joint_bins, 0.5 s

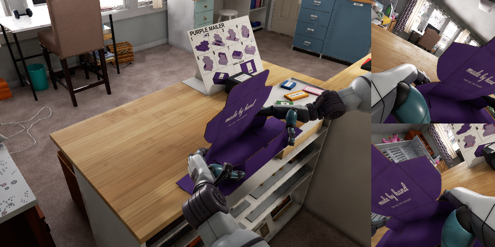R joints 39 68 -63 120 29 -1 99, 517 -122 45, -3 91 -41, 100 2 -2, 119, tips 22 -33 141, 30 148 140, 5 150 140. L joints 2 23 0 122 68 -51 29, 518 117 44, 4 -90 -43, -100 -5 1, 119, tips 22 11 151, 30 -130 152, 6 -131 152. Torso joints 533. Base. Camera 105 647 652, 61 -56 -57, -68 -74 0

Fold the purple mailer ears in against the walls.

128 124 129 128 128 124 127 255 128 128 128 128 128 128 129 128 129 128 132 131 127 130 126 129 255 129 136 126 129 122 126 128 123 127 128 128 128 128
